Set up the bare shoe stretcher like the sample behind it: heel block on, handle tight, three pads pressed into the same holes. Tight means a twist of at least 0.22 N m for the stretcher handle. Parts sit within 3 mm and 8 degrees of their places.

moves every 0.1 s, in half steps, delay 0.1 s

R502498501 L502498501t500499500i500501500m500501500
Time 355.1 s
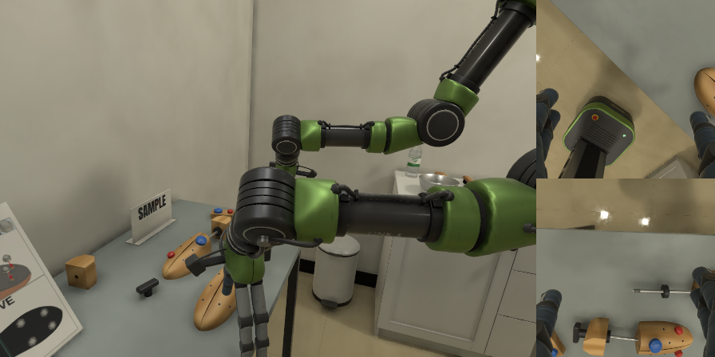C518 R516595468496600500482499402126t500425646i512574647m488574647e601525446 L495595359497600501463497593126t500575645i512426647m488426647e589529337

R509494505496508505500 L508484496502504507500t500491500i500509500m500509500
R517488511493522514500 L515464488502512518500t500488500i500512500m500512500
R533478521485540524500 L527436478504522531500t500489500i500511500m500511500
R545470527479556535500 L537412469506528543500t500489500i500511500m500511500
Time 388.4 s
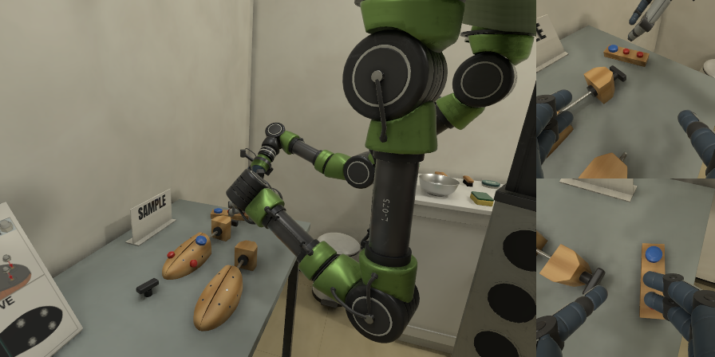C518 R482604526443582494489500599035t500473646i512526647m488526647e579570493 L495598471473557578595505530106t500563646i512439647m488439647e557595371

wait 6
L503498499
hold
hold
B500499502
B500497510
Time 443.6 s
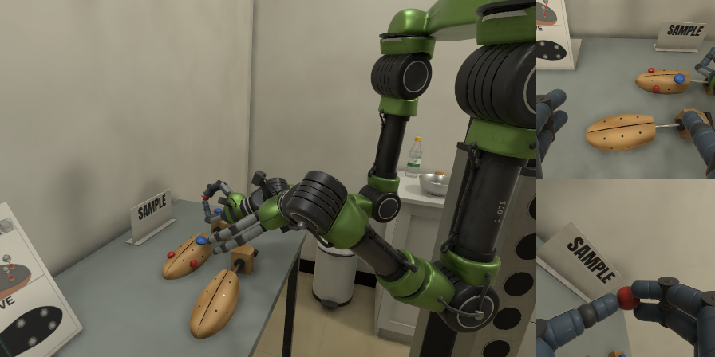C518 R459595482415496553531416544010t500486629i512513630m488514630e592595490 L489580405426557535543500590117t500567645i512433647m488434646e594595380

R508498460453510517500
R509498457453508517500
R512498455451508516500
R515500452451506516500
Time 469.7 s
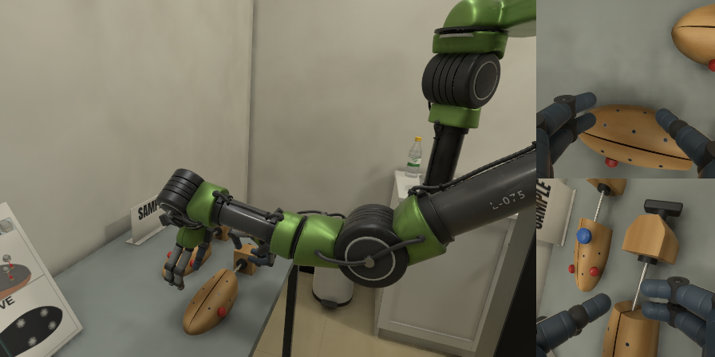C518 R492610438452572551582557497026t500478630i512521631m488521631e610595446 L461614414481598504537503593059t500539645i512463646m488463646e545562363

R490486645459558502500
R490494645466556500500
R490502645470552500500
R487508646473548499500
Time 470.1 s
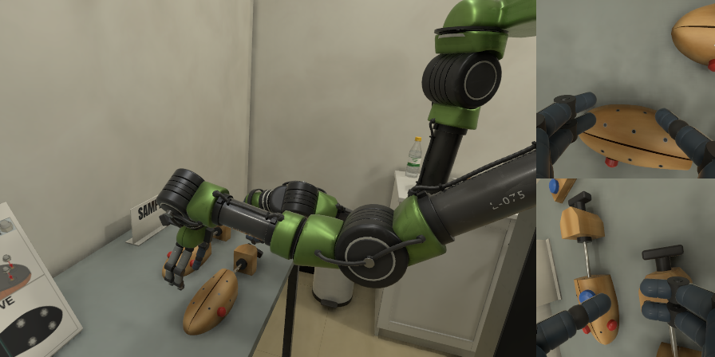C518 R490608461467583544574552457026t500478630i512521631m488521631e603595446 L461614414481598504537503593059t500539645i512463646m488463646e545562363

R487514646474546497500
R487516646474542495500
R488518645475540493500
R488520645477538494500
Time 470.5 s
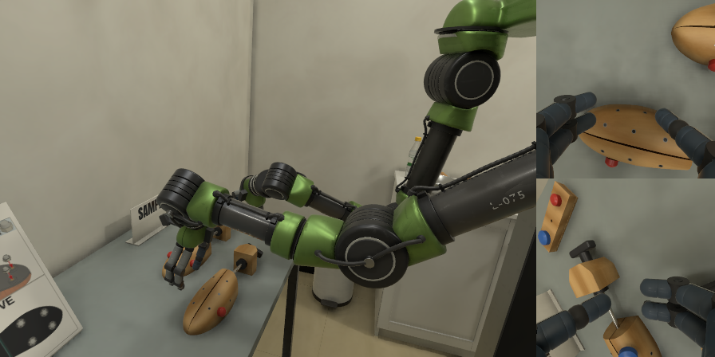C518 R489610485480590537560542432026t500478630i512521631m488521631e593593448 L461614414481598504537503593059t500539645i512463646m488463646e545562363

R488522645475536493500
R488524645474534495500
R489524643472532494500
R487524640470530494500
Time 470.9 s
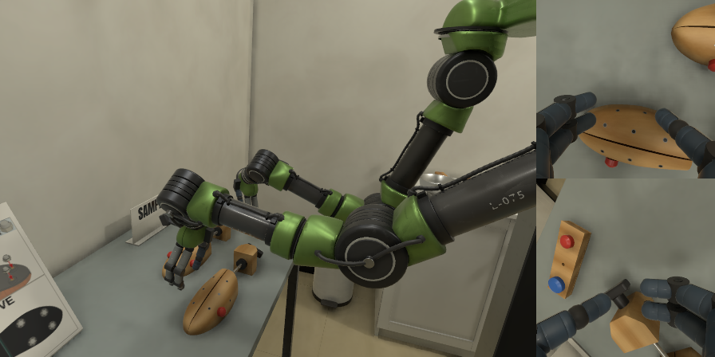C518 R486615509490596526545528415026t500478630i512521631m488521631e580590456 L461614414481598504537503593059t500539645i512463646m488463646e545562363

R489520630472528494500
R491518612474524495500
R496512582482516498500
R500504547490510498500
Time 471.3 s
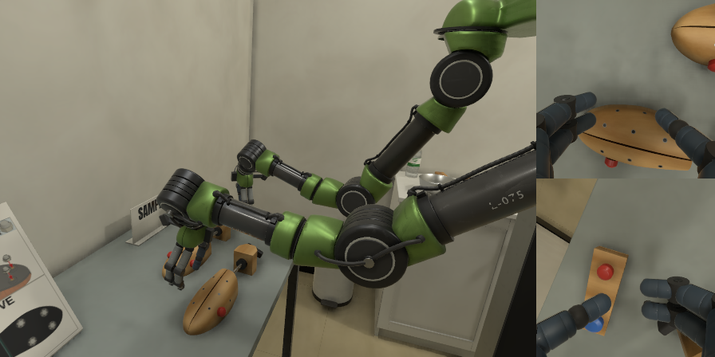C518 R485619528496599513533513407026t500478630i512521631m488521631e568582469 L461614414481598504537503593059t500539645i512463646m488463646e545562363

hold
hold
hold
R501498498
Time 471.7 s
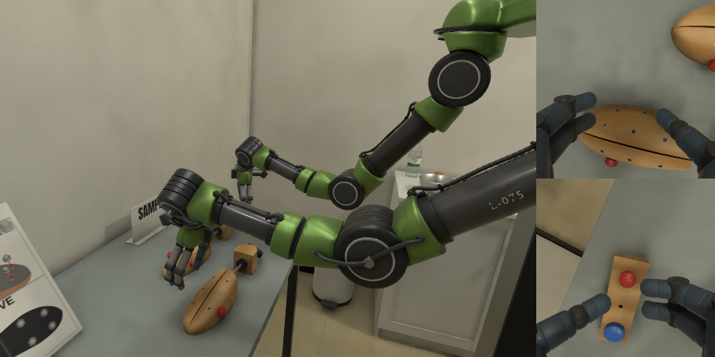C518 R484620536498600507527507404026t500478630i512521631m488521631e565579473 L461614414481598504537503593059t500539645i512463646m488463646e546562363

R501500498
R501514498
R501530498
R501542498500498500500
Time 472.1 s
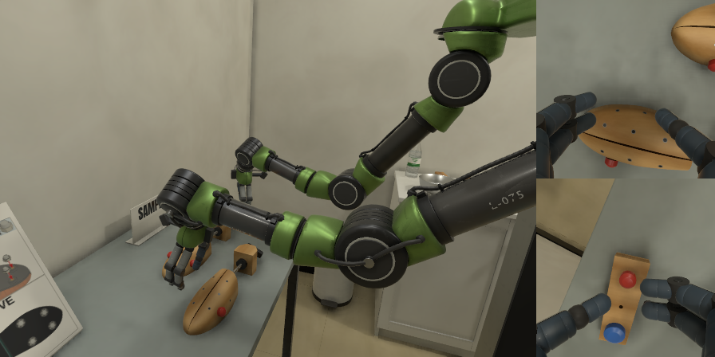C518 R484621536498600507527507404026t500478630i512521631m488521631e565579473 L461614414481598504537503593059t500539645i512463646m488463646e545562363

R501544498
R501538498
R501530498
R501522498
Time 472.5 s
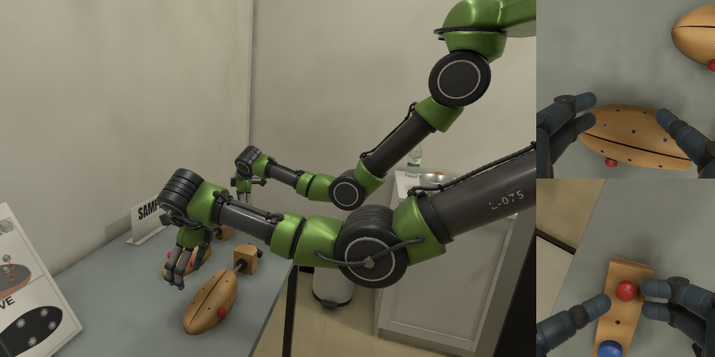C518 R484629536498600507528507404026t500478630i512521631m488521631e565579473 L461614414481598504537503593059t500539645i512463646m488463646e545562363

R503516499
R503510499
hold
hold
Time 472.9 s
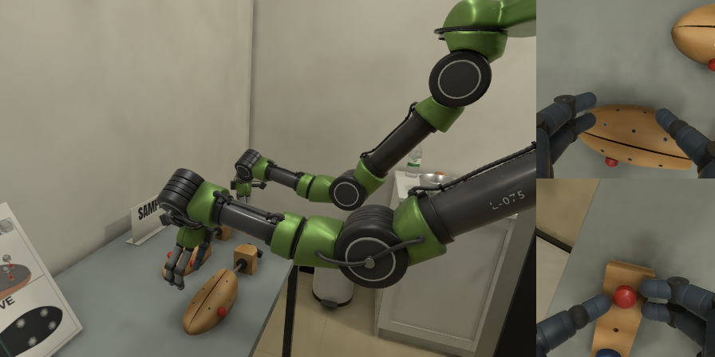C518 R484631536498600507528507404025t500478630i512520630m488521630e565579473 L461613414481598504537503593059t500539645i512463646m488463646e545562363

hold
Rt500504500i500498501m500497501
Rt500505500i500496501m500496501
Rt500505500m500496501
Rt500505500i500496501m500495501
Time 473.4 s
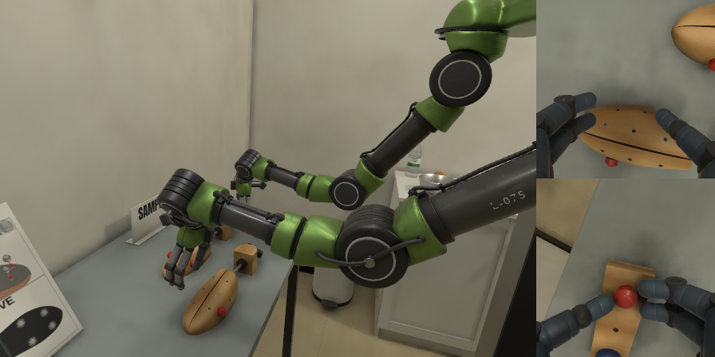C518 R484631536498600507528507404019t500482630i512518630m488519630e565579473 L461614414481598504537503593059t500539645i512463646m488463646e545562363

Rt500499500i500496501m500495501
Rt500499500i500495501m500495501
Rt500502499i500499500m500501500
Rt500506497i500499499m500501499
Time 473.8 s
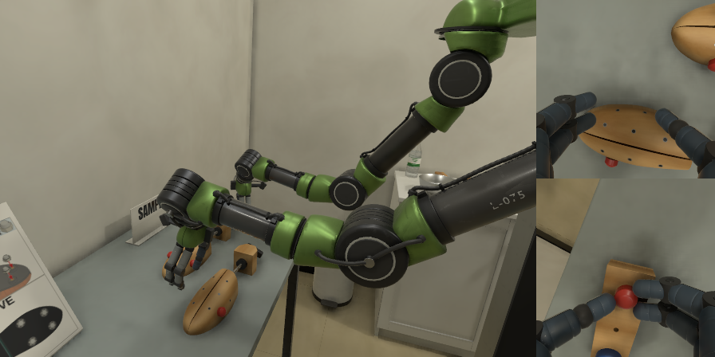C518 R484631536498600507528507404014t500482630i512514630m488513630e565579473 L461613414481598504537503593059t500539645i512463646m488463646e545562363

hold
Rt500505498m500500499
Rm500499500
Ri500497500
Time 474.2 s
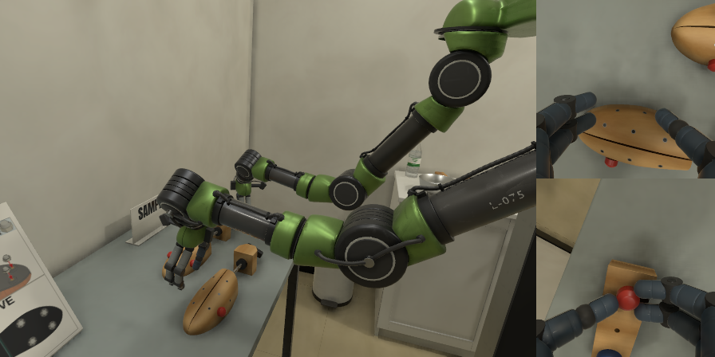C518 R484631537498600507528507404013t500485628i512516629m488514629e565579473 L461614414481598504537503593059t500539645i512463646m488463646e545562363

hold
hold
R503498497
R503490497
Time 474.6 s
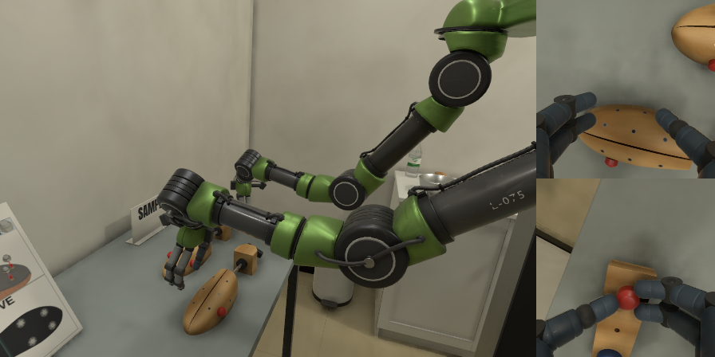C518 R484631537498600507528507404012t500485628i512516630m488514630e565579473 L461614414481598504537503593059t500539645i512463646m488463646e545562363

R503482497
R503476497
R503472497t500502500i500496498m500498499
R503476497498500499500
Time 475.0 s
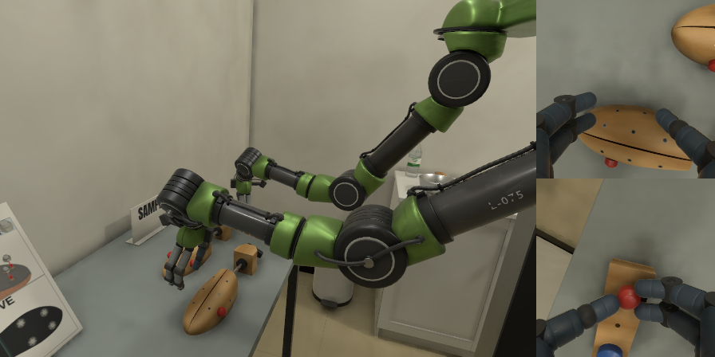C518 R484629536498600507528507404012t500486628i512516631m488514630e565579473 L461614414481598504537503593059t500539645i512463646m488463646e545562363

R501482496492500497500
R500490494484500496500
R499494491479500494500
R502498490477500494500
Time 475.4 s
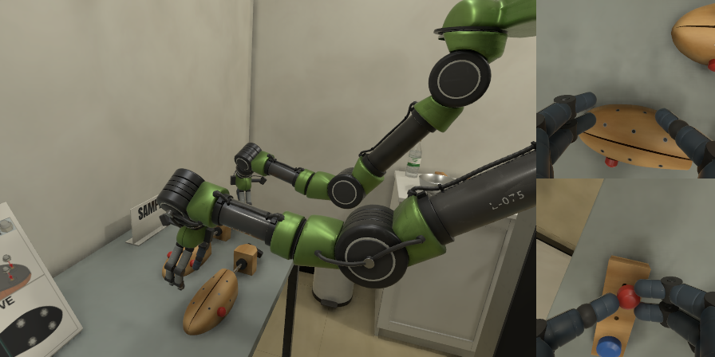C518 R484626536499600502528502404012t500486629i512516631m488514630e564578474 L461614414481598504537503593059t500539645i512463646m488463646e545562363

R501500492483500494500
R502506494i500495497
R501512496
R503514499
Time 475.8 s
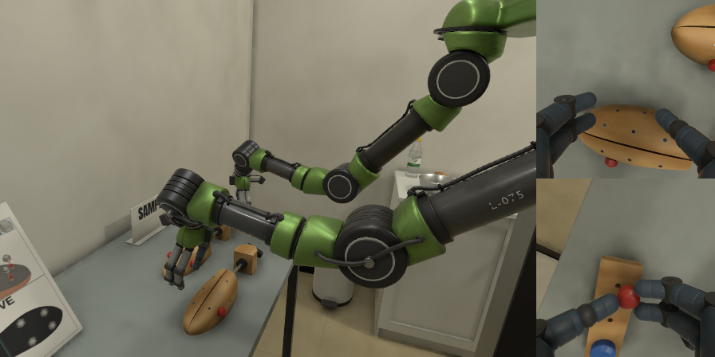C518 R484627534503600493528492404012t500486629i512516631m488514630e562576477 L461614414481598504537503593059t500539645i512463646m488463646e545562363

hold
hold
R503508497
hold
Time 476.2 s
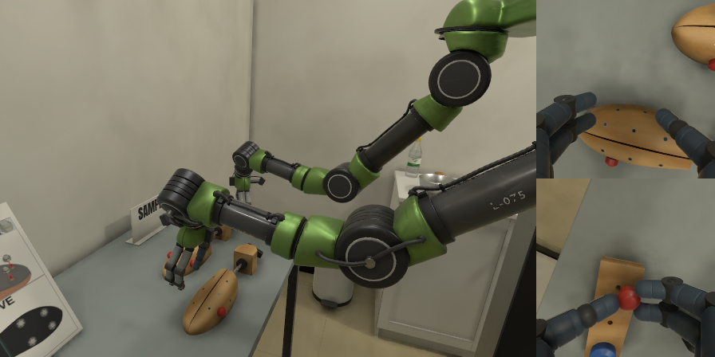C518 R484628535502600493528492404012t500486629i512516630m488514630e561575477 L461613414481598504537503593059t500539645i512463646m488463646e545562363

hold
hold
R502482494t500505498i500494498m500497499 L509498493506504506500
R498458489500498500500t500508496i500492497m500495498 L516498487515508512500
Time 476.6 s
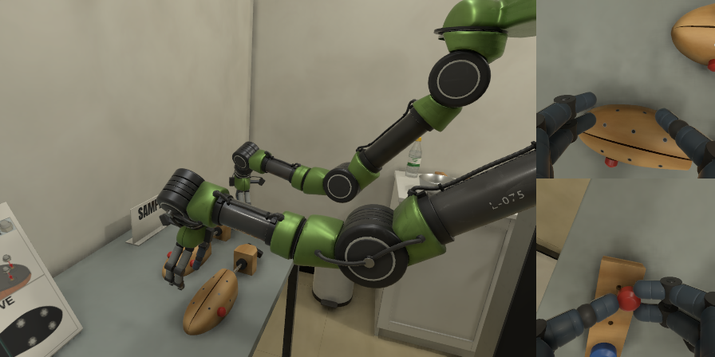C518 R483628535502600493528492404011t500486629i512515629m488514629e561575477 L461613414481598504537503593059t500539645i512463646m488463646e545562363

R483438470499490497500 L527496474525514520500
R467430450498482495500m500495498 L537492462533516525500
R448436426496474494500 L548492449537516528500
R434442408496468494500 L558492440537514533500
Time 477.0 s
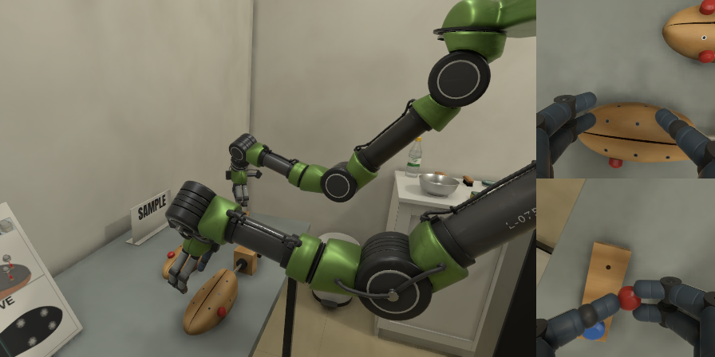C518 R480620530505600492534491406010t500487628i512515630m488513629e560574476 L465613410472594519544495590059t500539645i512463646m488463646e553571357

R426450394494464494500 L566494430536510535500
R424458387494462494500 L575498423536506536500
R425466385491462495500 L581500419532502539500
R425474383491462497500 L587502419529500543500
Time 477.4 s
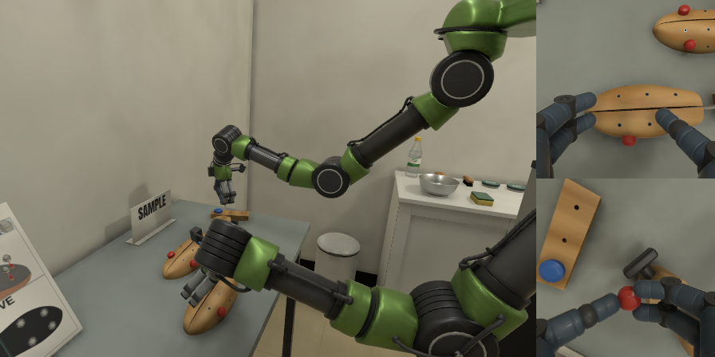C518 R468612513510599490551486415010t500487628i512515630m488513629e552570472 L475612400456581539550486585059t500539645i512463646m488463646e571585346

R427482380490462498500 L589506426524498545500
R427486378490462498500 L588510434519496547500
R428490376489464500500 L586514444512494549500
R431494375489466500500 L582516451506492549500
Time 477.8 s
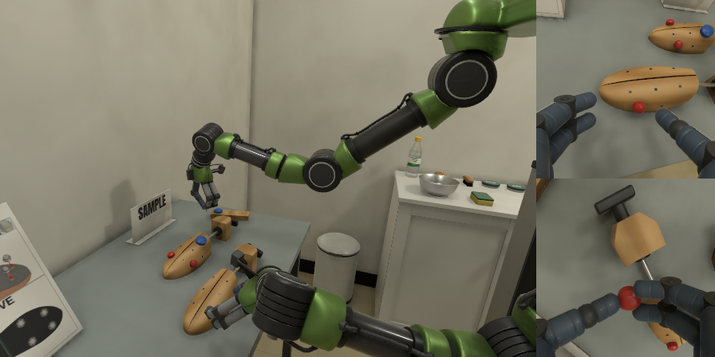C518 R456609494515598488568481429010t500487628i512515630m488513629e543564466 L488613388438561548553488584059t500539645i512463646m488463646e596594338

R435498374489466500500 L570516460501490543500
R440500372489468500500 L558512470500492534500
R447500370489468502500 L537508481499494521500
R455502367487470502500
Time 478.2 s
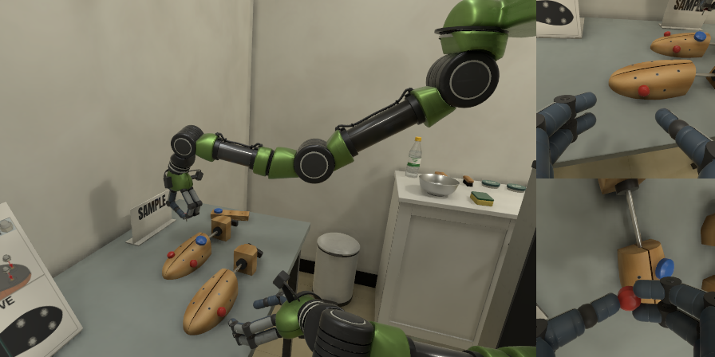C518 R444609473518597485580477445010t500487628i512515630m488513629e535556460 L499615382423545546551499586059t500539645i512463646m488463646e618595336

R464504364487472500500
R476508361488474498500 L503500499
R496510360491474495500
R513514360495476492500
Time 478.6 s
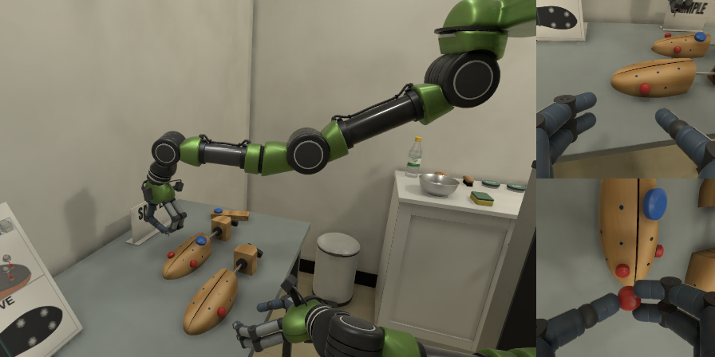C518 R438610451521596481588473460010t500487628i512515630m488513629e529547451 L500615381421543545550500587059t500539645i512463646m488463646e622595336

R533518363500476487500
R548520368504476484500
R562524376511474483500
R573526380515474482500
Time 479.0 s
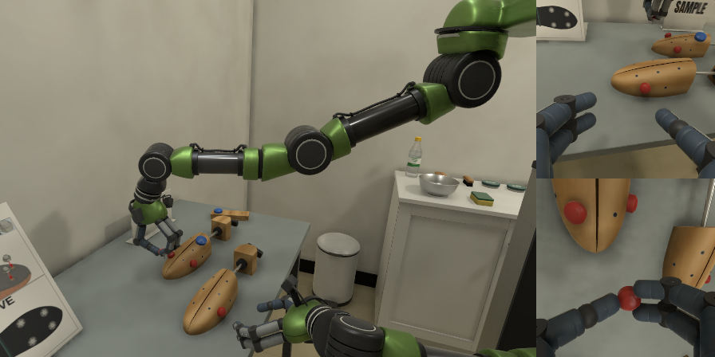C518 R443613428531594485590466473010t500487628i512515630m488513629e527544441 L500615381421543545550500587059t500539645i512463646m488463646e622595336

R582528387523472485500
R587530395524472485500
R583528413525474490500
R569520434522478493500
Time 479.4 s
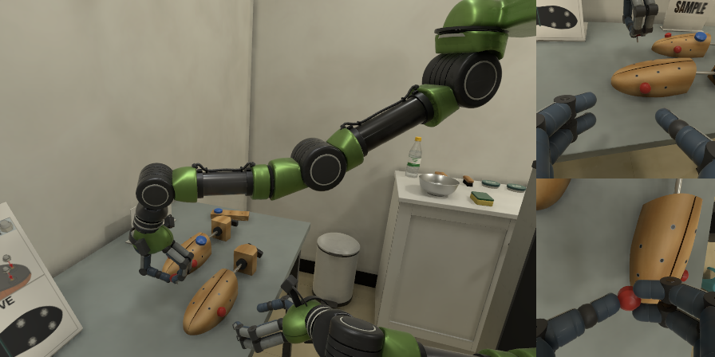C518 R456618410540592502590461482010t500487628i512515630m488513629e532549428 L500615381422543545550500587059t500539645i512463646m488463646e622595336

R547512460
Rt500507497i500491496
R510502495503498499500
R504500501501500498500 L502498501499500502500
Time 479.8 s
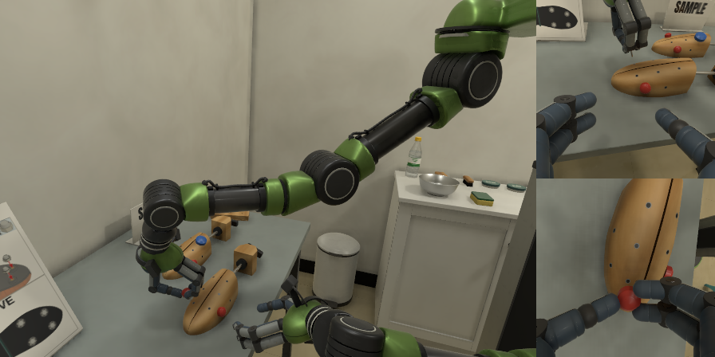C518 R463621403541590512591460486010t500487629i512515630m488513629e537554422 L500615381422543545550500587059t500539645i512463646m488463646e622595336

R502498501 L502498501
hold
hold
hold
hold
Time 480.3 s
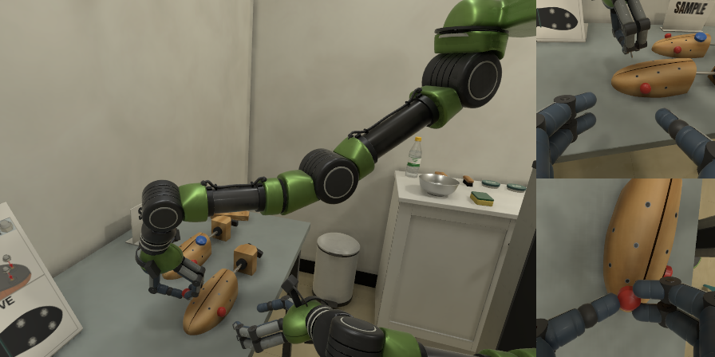C518 R463621403542590512590459486010t500487629i512515630m488513629e537553422 L500615381421542545550501587059t500539645i512463646m488463646e622595336

hold
R503498503 L501500503
hold
hold
L501498503
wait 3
R508506503501498503500
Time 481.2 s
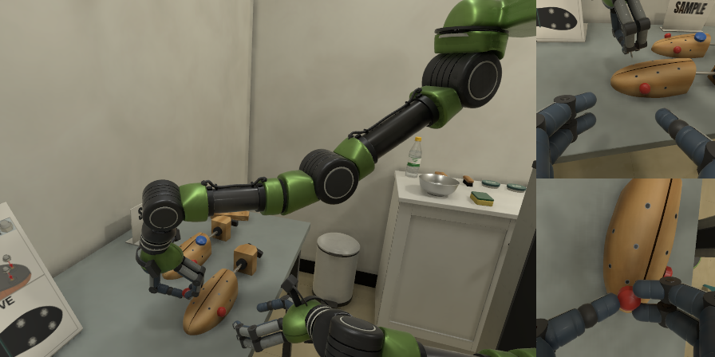C518 R463621404542590512590459486010t500487629i512515630m488513629e537554422 L500615381421542545550501587059t500539645i512463646m488463646e622595336

R511516504503498503500
R513522505
R511520504
R509516503
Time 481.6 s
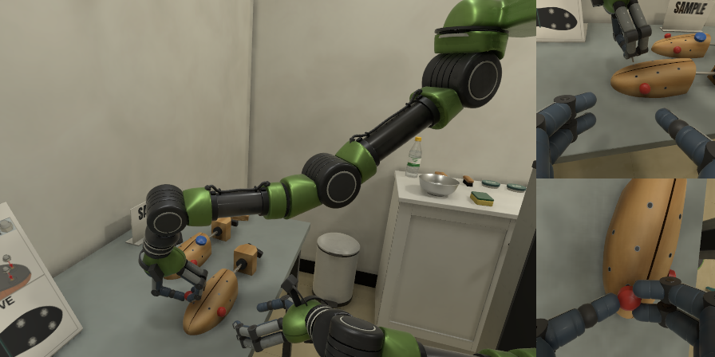C518 R464623404541590514591461486010t500487629i512515630m488513629e539556422 L500615381421542545550501587059t500539645i512463646m488463646e622595336

R509514503
hold
R506506502
hold
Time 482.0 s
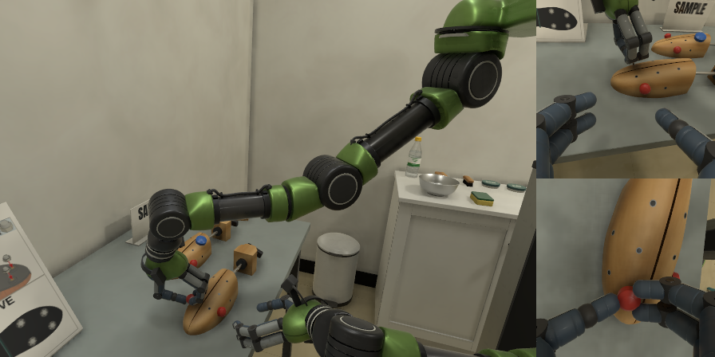C518 R465625404541590514591461486010t500487629i512515629m488513629e540557422 L500615381421542545550501587059t500539645i512463646m488463646e622595336

hold
hold
Rt500512493i500488493m500492496
Rt500516489i500485491m500489494
R506504502t500516489i500484491m500489494
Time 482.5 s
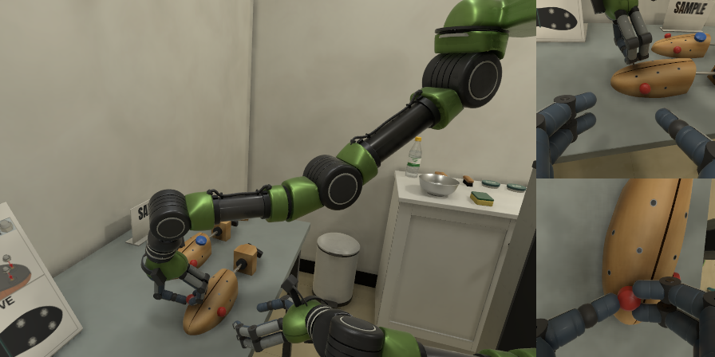C518 R465625404541590514591461486009t500487629i512515629m488512629e539557422 L500615381421542545550501587059t500539645i512463646m488463646e622595336

R506506502m500489494
R508510503
R508512503m500489495
R507512505
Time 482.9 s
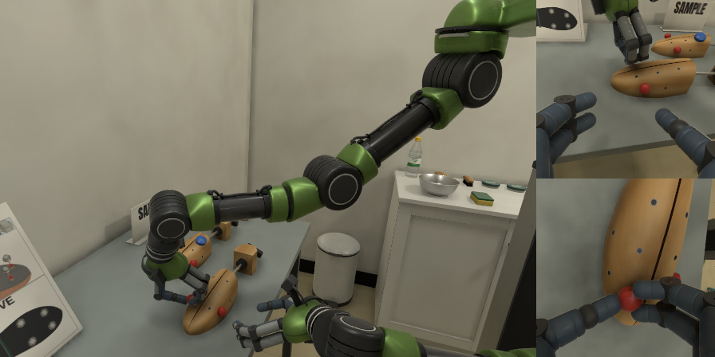C518 R465626404541590514591461486008t500488627i512514629m488512629e540557422 L500615381421542545550501587059t500539645i512463646m488463646e622595336

hold
hold
R504502501t500512493i500487494m500491496
R504498501t500504498i500495498m500497499
R502498501t500499500i500500501m500501500
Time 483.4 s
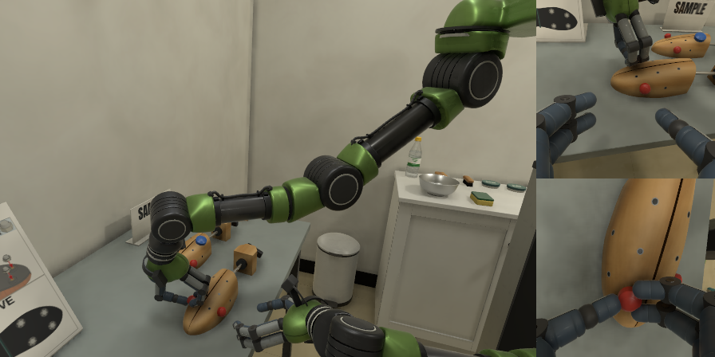C518 R465627404541590514591461486008t500488627i512515629m488512629e540557422 L500615381421542545550501587059t500539645i512463646m488463646e622595336

R502496501t500498500i500502500m500502500
R498488499t500497500i500503500m500503500
R496480499501500503500t500497500i500503500m500503500
R492470497502498507500
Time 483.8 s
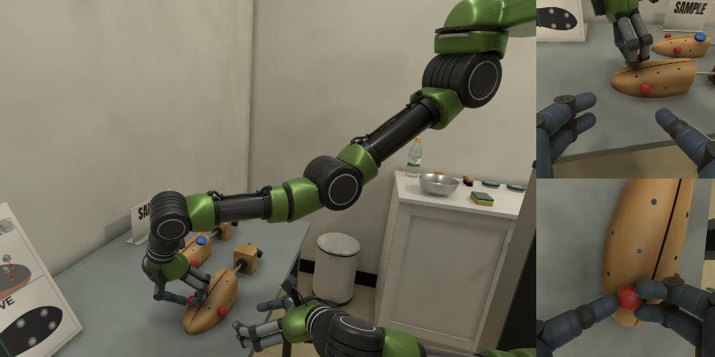C518 R465626404541590514591461486015t500484628i512518629m488515629e540557422 L500615381421542545550501587059t500539645i512463646m488463646e622595336

R494468498503496510500t500498500m500503500
R498476499503496510500t500497500
Rt500497501i500500501m500503501
hold
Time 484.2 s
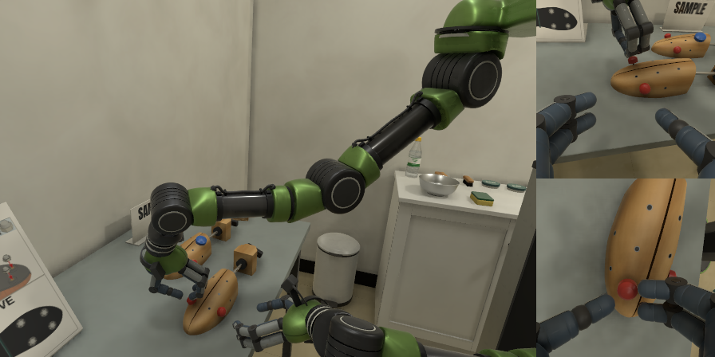C518 R464622404536592516593465487020t500481628i512519629m488518629e541559422 L500615381421542545550501587059t500539645i512463646m488463646e622595336

R502498501500500500500t500503501i500497501m500497501
R502498501t500504501i500496501
Rt500504500i500495500m500495500
Rt500505500i500495500m500495500
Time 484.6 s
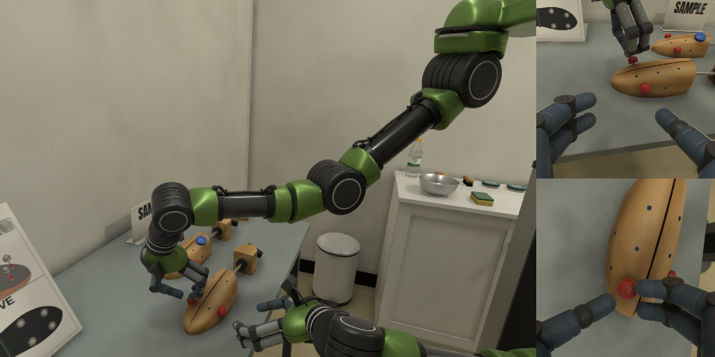C518 R464621404536592516593466487016t500483629i512516631m488516631e542560422 L500615381421542545550501587059t500539645i512463646m488463646e622595336

Rt500505500i500495500m500495500
Rt500501500i500499500m500499500
Rt500505497i500496498m500496498
Rt500502500i500498500m500498500
Rt500504498i500496499m500497499
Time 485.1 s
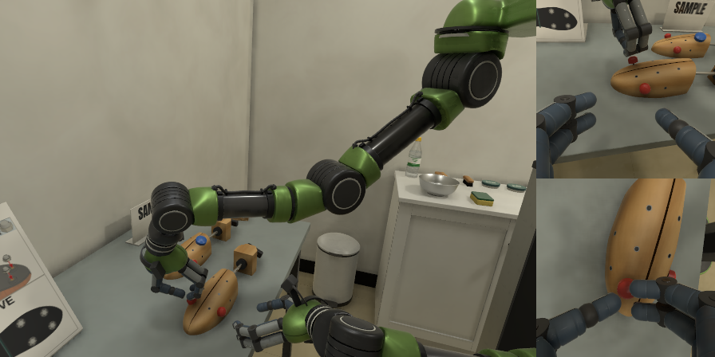C518 R464621404536592516593466487006t500488629i512512630m488511630e542559422 L500615381421542545550501587059t500539645i512463646m488463646e622595336

Rt500508496i500494497m500494497
Rt500501500i500499500m500499500
Rt500497503i500502502m500502502
R504500501i500503502
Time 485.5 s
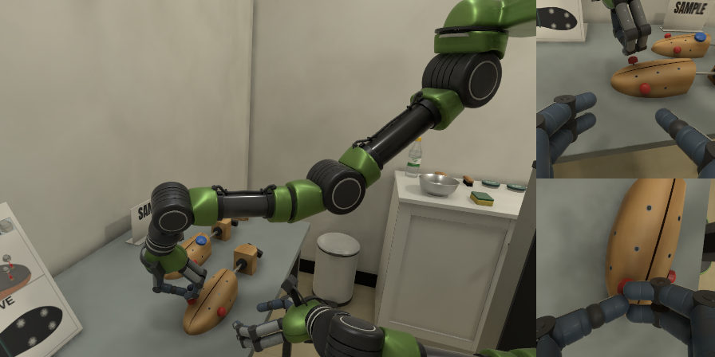C518 R464621404536592516593466487000t500494626i512507628m488507628e542559422 L500615381421542545550501587059t500539645i512463646m488463646e622595336

R506506502m500502501
R508512503
R509516503
R511518506
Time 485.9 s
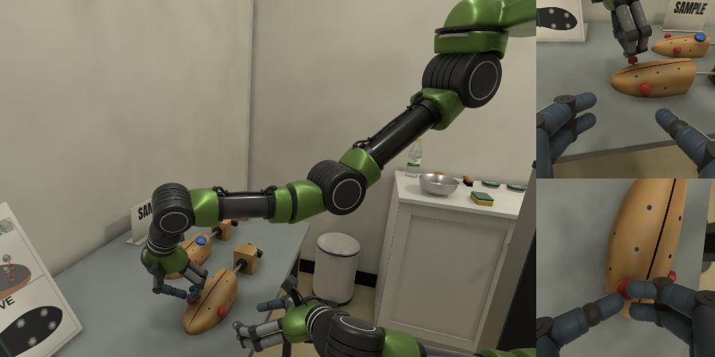C518 R464622404536592516593466487003t500490630i512510630m488510631e542560422 L500615381421542545550501587059t500539645i512463646m488463646e622595336

R511518506
R512522507
R514528507m500500501
R516532508i500500502
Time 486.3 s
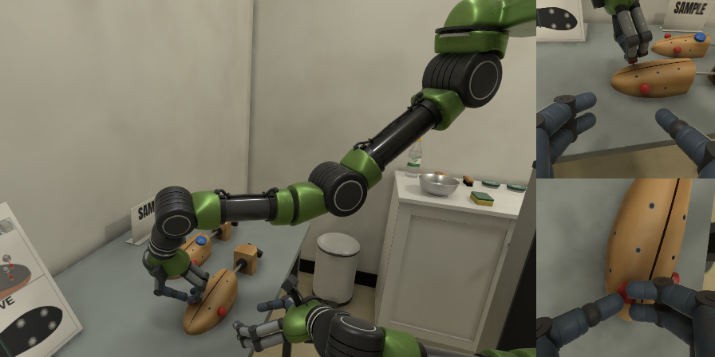C518 R464624404535592516593467488003t500489629i512509629m488509629e543561422 L500615381421542545550501587059t500539645i512463646m488463646e622595336

Ri500501502m500501502
Rt500503498i500500502m500500502
R514528507t500504498i500500502m500500502
hold
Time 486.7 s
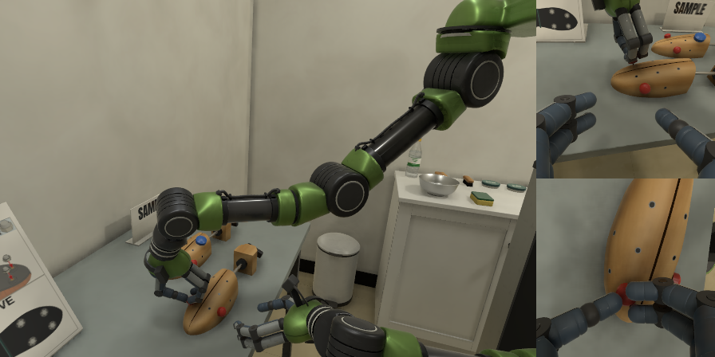C518 R465624404535592516594467488003t500488630i512509627m488509627e543561422 L500615381421542545550501587059t500539645i512463646m488463646e621595336

hold
hold
R511514506
R508502503m500501503
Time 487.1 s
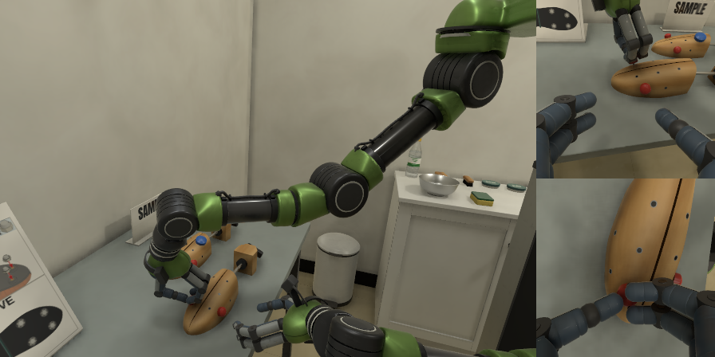C518 R465625404535592516594467488001t500489629i512508626m488507626e543561422 L500615381421542545550501587059t500539645i512463646m488463646e621595336

R506494502t500504498i500500503
R506490500
R506490500t500505497i500499501m500499501
R508492501i500498500
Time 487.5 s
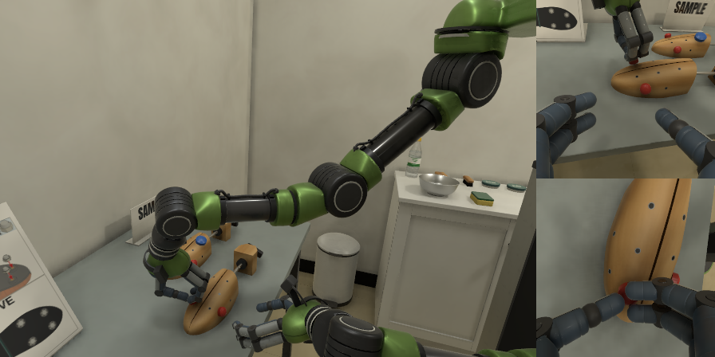C518 R465624404536592516593466487000t500491628i512509628m488508629e543561422 L500615381421542545550501587059t500539645i512463646m488463646e622595336

R508500501t500503499i500498500
R510508502t500495503i500502502m500502502
R509516503t500494504
R513522505t500493505
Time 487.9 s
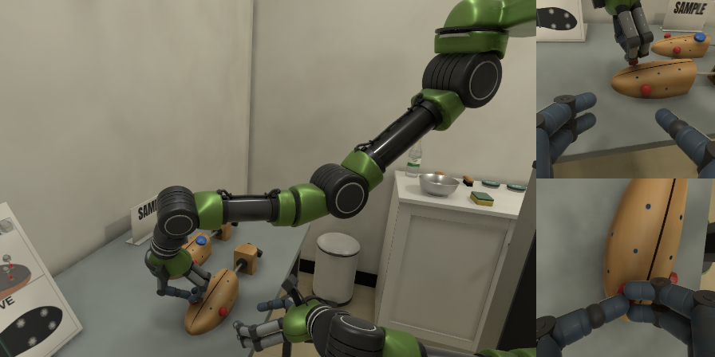C518 R466623404536592516593466487000t500493626i512508629m488508629e544562422 L500615381421542545550501587059t500539645i512463646m488463646e622595336

R514528507t500494505i500501501m500502501
R516532508
R518532509t500493506
Rt500492507m500502502
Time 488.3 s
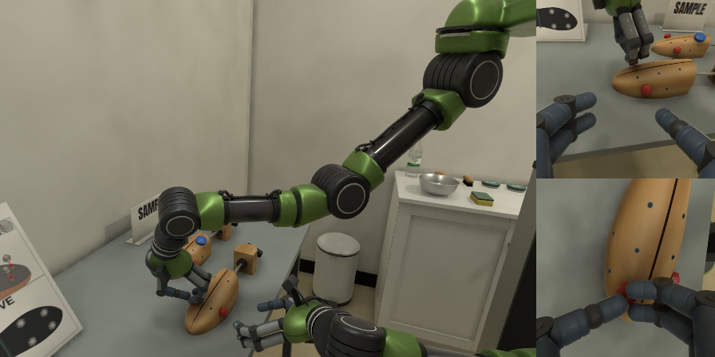C518 R466624404534592516594467488000t500493626i512509630m488509629e544562423 L500615381421542545550501587059t500539645i512463646m488463646e622595336

Rt500491508
Rt500490509i500501502m500503503
Rt500489509
hold
R513524505t500488510i500501502m500503503
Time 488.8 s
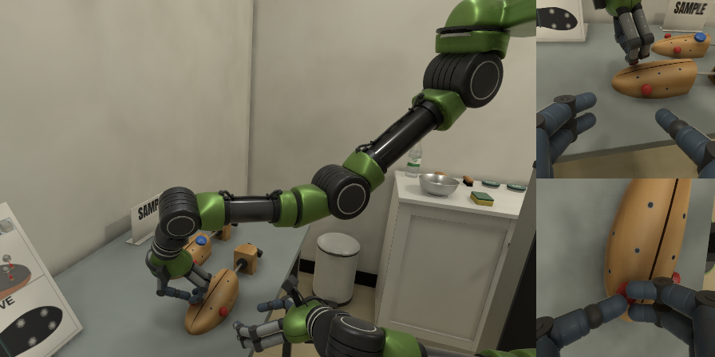C518 R466624404534593516594468488000t500492626i512509630m488509629e544563423 L500615381421542545550501587059t500539645i512463646m488463646e621595336

R508510503499498496500t500488509i500501502m500503503
R498488499t500498502i500502504m500503505
R497478497t500505497
R501474496500498500500t500507495i500502503m500503503
